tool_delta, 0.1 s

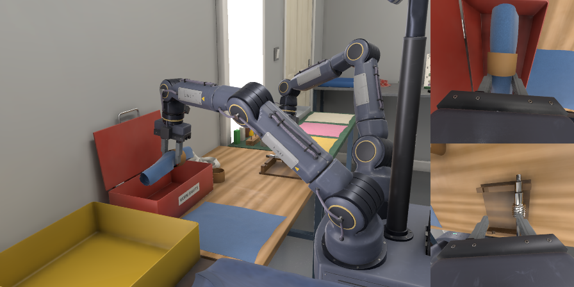R 257 459 1517, -12 96 -25, 44 28 86, 62. L -156 402 1227, -11 99 6, 88 13 -46, 39. Camera 560, -1 28 96, 100 4 0

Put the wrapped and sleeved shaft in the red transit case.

R497513500485500499499 L497481506505500500490
